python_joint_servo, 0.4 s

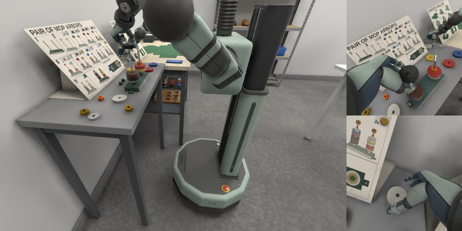R joints 121 53 56 85 35 -10 -29, 632 -270 858, 10 50 -86, 98 -17 1, 56, tips 13 -8 104, 13 86 105, 5 37 62, -9 34 55. L joints 138 47 82 115 56 -20 -9, 443 67 1017, -13 -48 -87, -97 25 0, 31, tips 13 -11 104, 12 -71 105, 5 -38 53, -8 -37 47. Torso joints 544. Base. Camera 177 740 1150, 9 -81 -57, -99 -11 0
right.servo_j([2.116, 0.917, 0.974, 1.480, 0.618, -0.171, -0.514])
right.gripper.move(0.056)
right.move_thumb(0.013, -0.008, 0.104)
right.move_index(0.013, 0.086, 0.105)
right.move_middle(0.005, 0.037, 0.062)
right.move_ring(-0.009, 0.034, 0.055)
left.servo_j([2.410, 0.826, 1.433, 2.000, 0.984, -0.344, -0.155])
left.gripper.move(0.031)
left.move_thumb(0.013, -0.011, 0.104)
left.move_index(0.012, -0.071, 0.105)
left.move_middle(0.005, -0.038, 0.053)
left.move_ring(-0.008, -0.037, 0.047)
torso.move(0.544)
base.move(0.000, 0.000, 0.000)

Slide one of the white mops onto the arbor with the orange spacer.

right.gripper.move(0.057)
left.servo_j([2.403, 0.837, 1.427, 2.014, 0.978, -0.334, -0.159])
left.gripper.move(0.016)
left.move_thumb(0.014, -0.020, 0.103)
left.move_index(0.014, -0.061, 0.104)
